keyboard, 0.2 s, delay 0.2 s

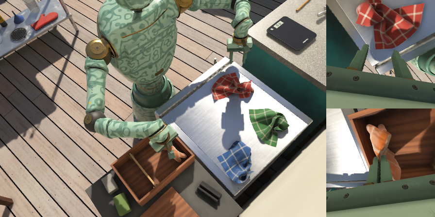R -82 1035 389, 14 98 11, -76 18 -62, 3. L 266 1025 816, 3 98 -19, -100 5 8, 50. Base. Camera 1177, -9 87 48, 99 10 0

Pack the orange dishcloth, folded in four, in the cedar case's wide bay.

R> a7 f15 s5 i1 l1 x1
